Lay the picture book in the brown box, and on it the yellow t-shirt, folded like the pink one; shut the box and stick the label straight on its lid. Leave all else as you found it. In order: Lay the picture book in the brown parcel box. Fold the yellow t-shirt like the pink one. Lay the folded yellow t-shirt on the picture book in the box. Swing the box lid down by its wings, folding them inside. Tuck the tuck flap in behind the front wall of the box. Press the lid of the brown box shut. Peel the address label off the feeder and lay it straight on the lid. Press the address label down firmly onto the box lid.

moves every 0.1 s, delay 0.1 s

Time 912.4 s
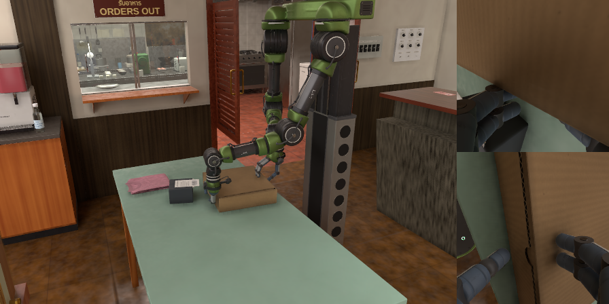C520 R545683666450585484419447475049t500466645i512533647m488533647e566619756 L479690631481576562522564427024t500521645i512480647m488480647e568614625

R501504501i500498499
R500505501
R500505500
R500505500
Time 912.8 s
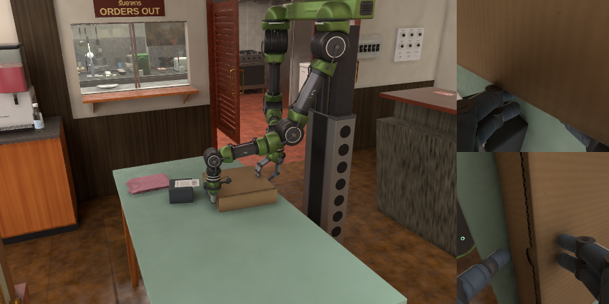C520 R545684666449585484419447475051t500466645i512534646m488534646e566619756 L479690631481576562522564427024t500521645i512480647m488480647e568614625

R500506500i500496500
hold
R500507500i500495500m500497501
Rm500496501
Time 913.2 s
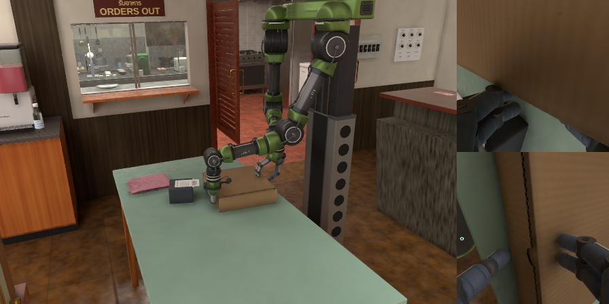C520 R545684666449584484419446475051t500466645i512535646m488535646e566619756 L479690631481576562522564427024t500521645i512480647m488480647e568613625

R499508500 Li500499500
R499508500501499497500i500494500
R500500500500500500500i500493500m500495501
hold
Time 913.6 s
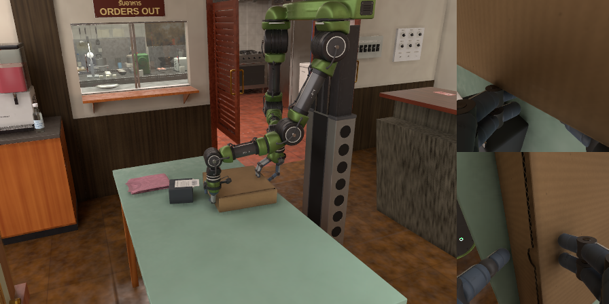C520 R546684666448584484420445475051t500466645i512534647m488534647e565619756 L479690631481576562522564427024t500521645i512480647m488480647e568613625

Rm500494500
Ri500494499
hold
hold
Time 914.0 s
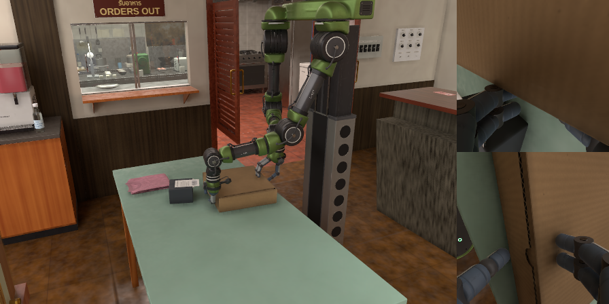C520 R545683666448584484420445476049t500466645i512532647m488533647e565619757 L479690631481576562522564427024t500521645i512479647m488480647e568614625

R502495500 L500494499
R503488501 L498488497i500501500
R503479501i500497500m500498500 L498480494
R502473501i500503501m500502500 L500475490
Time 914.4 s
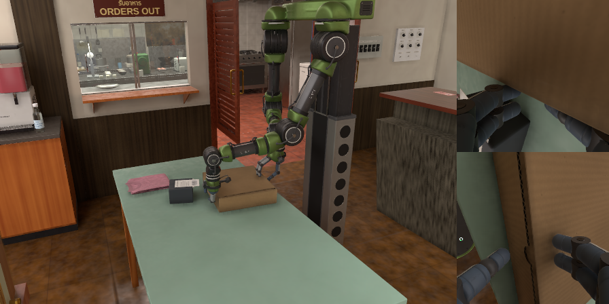C520 R546680666448584484420446475046t500466645i512528646m488530647e565619757 L479687630481576562522564427024t500521645i512480647m488480647e568614625

R502472501i500504501m500503500 L503470486
R500474500i500504500 L507468482
R492480498500502500500m500502500 L511469477
R483486496500503499500 L514472474
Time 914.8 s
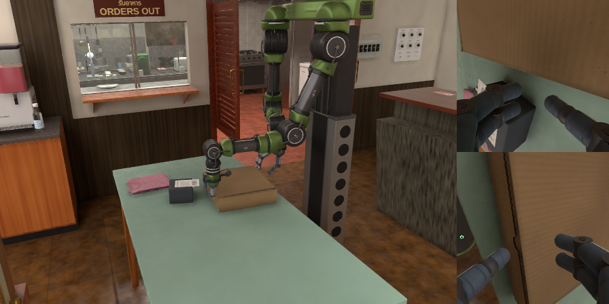C520 R545671666449584484419446476049t500466645i512532647m488532647e566619757 L480677624481577561522564427024t500521645i512480647m488480647e571615623

R473491494501504499500 L517477472
R466494493501504499500 L518481472
R462495492 L518484473
R460496492500503500500 L517486475
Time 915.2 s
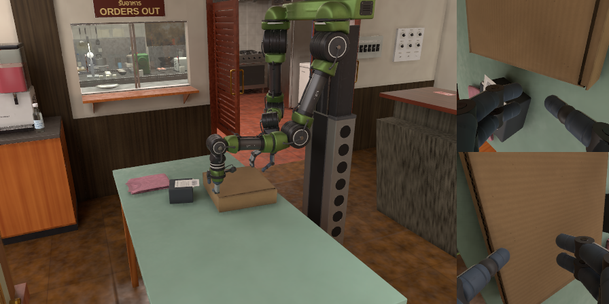C520 R534669664449585487417448479050t500466645i512533646m488533647e568620751 L486670614481576562522564427024t500521645i512480647m488480647e574616621

R460497492500503500500 L517488477
R460498492500503500500 L517489479
R460498492500503500500 L516491481
R460498492500503500500 L515492484
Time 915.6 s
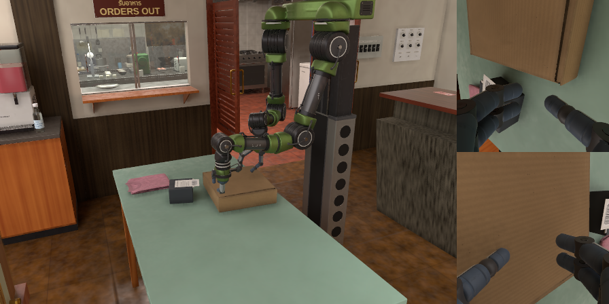C520 R520668661450586489416448481050t500466645i512533646m488533647e568621743 L492666607481576562522565427024t500521645i512480647m488480647e578617620

R460499491500503500500 L515495486
R461500491500503500500 L515496489
R461501492501503500500 L515497491
R461501492 L514497493
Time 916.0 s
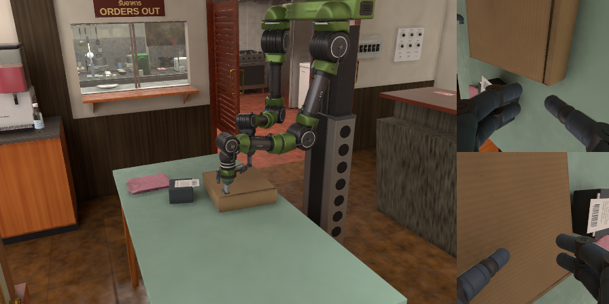C520 R506668658450586491415449484050t500466645i512533646m488533647e564622734 L497664602481576562522565427024t500521645i512480647m488480647e580617619

R461501492500502500500 L515498494
R460502492500503500500 L516498495
R460502492500503500500 L516498496
R460503491500503500500 L516498497
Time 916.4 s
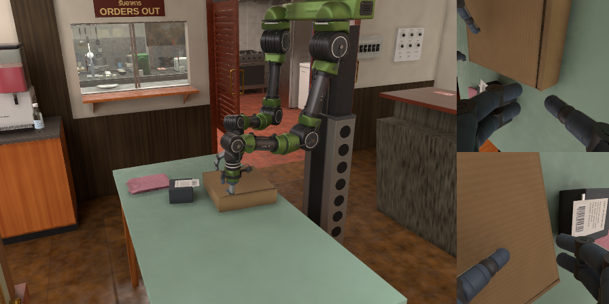C520 R493669654450586492415449487050t500466645i512533646m488533647e557621725 L502664600481576562522565427024t500521645i512480647m488480647e584618620

R461503491 L516498498
R461504491500502499500 L517499500
R461504492500502499500 L516499501
R461504492500502499500 L516499502
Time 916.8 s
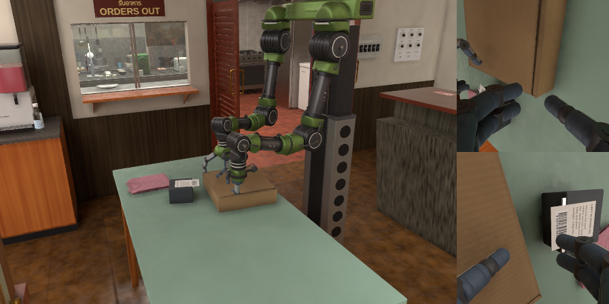C520 R477671651451587494414451489050t500466645i512533646m488533647e549619717 L508664599481576562522564427024t500521645i512480647m488480647e588619621

R464504493500502500500 L515499502
R467504493500502500500 L513499502
R473503494 L511499503
R479502496500501500500 L509499503
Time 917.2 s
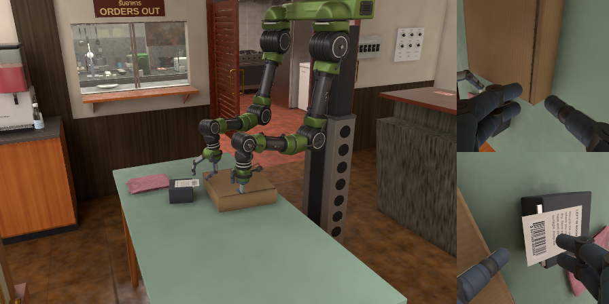C520 R466673648451587495413451491050t500466645i512533646m488533647e540615710 L512663600481576562522564427024t500521645i512480647m488480647e591620623

R488501498
hold
hold
hold
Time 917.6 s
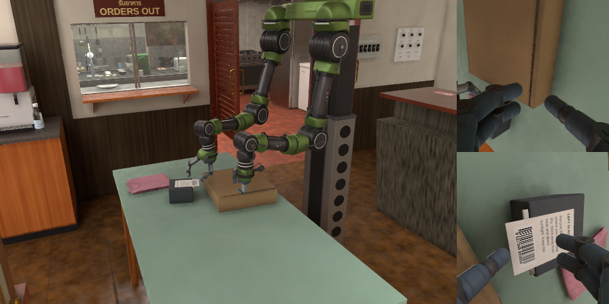C520 R464673648451587495413451491050t500466645i512533646m488533647e538614709 L513663600481576562522565427024t500521645i512480647m488480647e592620624

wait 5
R500500501
R500501501
R500502502500500501500
R501504502
R501505502500500502500
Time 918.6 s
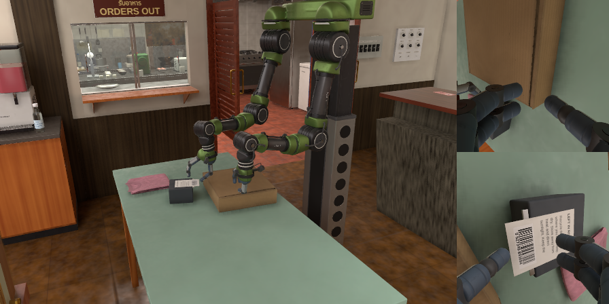C520 R463674648451587495414450491050t500466645i512533646m488533647e538614709 L513663600481576562522564427024t500521645i512480647m488480647e592620624

R501506502
R501506503
R501506503499500502500
R501506503
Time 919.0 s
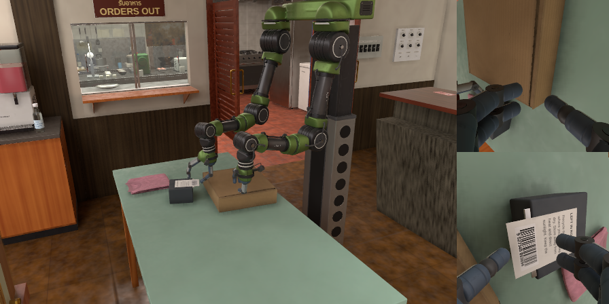C520 R463676648449586495414449491050t500466645i512533646m488533647e539615710 L513663600481576562522564427024t500521645i512480647m488480647e592620624

R501507503499499502500
R501507502500499502500
R500507502500499503500
R499506501500500504500
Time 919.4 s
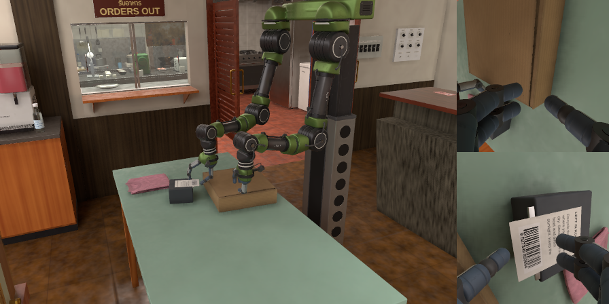C520 R463678649447585495416447491050t500466645i512533646m488533647e540615711 L513663600481576562522564427024t500521645i512480647m488480647e592620624

R499506501500500504500
R498505500499500504500
R497504500499500504500
R495502500499500504500
